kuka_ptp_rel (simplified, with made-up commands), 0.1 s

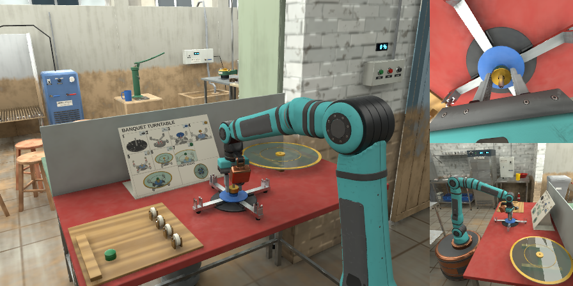R joints -10 5 105 0 70 -165, 682 112 60, 0 0 -100, -8 -100 0, 40. Camera -443 540 626, 91 -29 -30, -31 -95 -3

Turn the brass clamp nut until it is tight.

PTP_REL {A1 0.11, A2 -0.03, A3 0.13, A4 0.10, A5 -0.11, A6 3.22}
GRIP(32.5)
